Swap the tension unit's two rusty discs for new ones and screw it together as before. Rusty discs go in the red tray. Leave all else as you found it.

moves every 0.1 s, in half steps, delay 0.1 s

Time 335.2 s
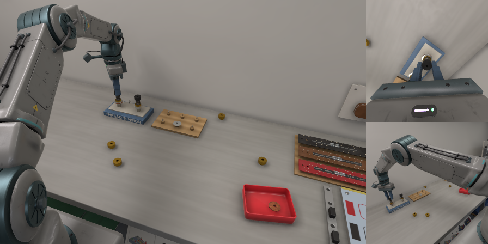C536 R439626485500600500464500593024e429542401

hold
R500488500
R504478498
R527470495
R549472491500498500500
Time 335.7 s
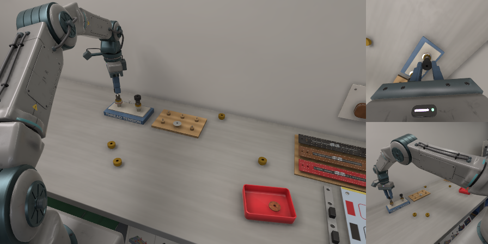C536 R440624485500600500465500594024e429541401

R547482493500486502500
R533492495498472502500
R526498497498464500500
R528498497500462500500
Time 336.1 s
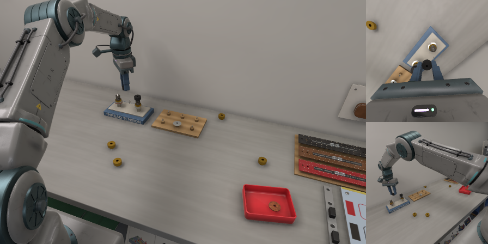C536 R449620484500600499452500588024e435538400

R537498494500462500500
R541498492500462500500
R547500493500462500500
R551500491500462500500
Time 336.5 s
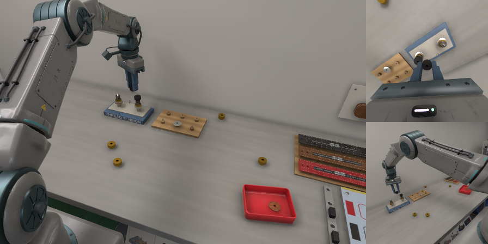C536 R457620482500600500429500571024e440537400

R555500492500462500500
R555498492500462500500
R553500492500462500500
R553500492500462500500
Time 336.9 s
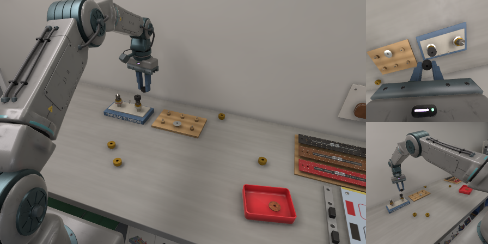C536 R469620481500600500412500548024e447537399

R549500493500462500500
R545502493500464500500
R537504494500464502500
R533504495500462500500
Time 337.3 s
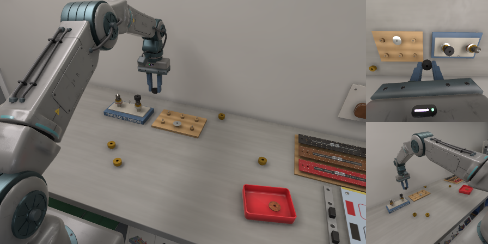C536 R478620479500600500403500525024e454537398

R531506495500464500500
R529512495500468500500
R539528494500480500500
R543540495
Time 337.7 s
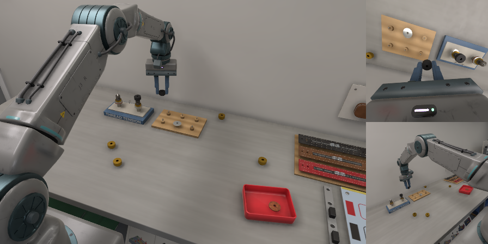C536 R486622478500600500400500496024e459539398

R531538495
R512528497
R502514498
hold
